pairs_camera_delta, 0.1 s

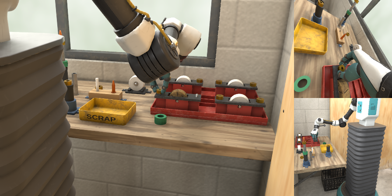R 47 -32 1053, -1 94 34, -71 -24 66, 18, tips 17 30 124, 24 62 126, 6 64 125, -10 42 56, -22 42 51. Base. Camera 406, 1 -94 -34

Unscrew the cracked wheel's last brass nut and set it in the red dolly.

position x=+1 y=-1 z=+1 rotation rx=+0.2 ry=-26.6 rz=-8.9 grip=-14 thumb thumb_x=-3 thumb_y=+13 thumb_z=-4 index index_x=-1 index_y=-7 index_z=-2 middle middle_x=+0 middle_y=-6 middle_z=-2 ring ring_x=+0 ring_y=+0 ring_z=+0 little little_x=+0 little_y=+0 little_z=+0 | base forward=+0 left=+0 turn_left=+0.0
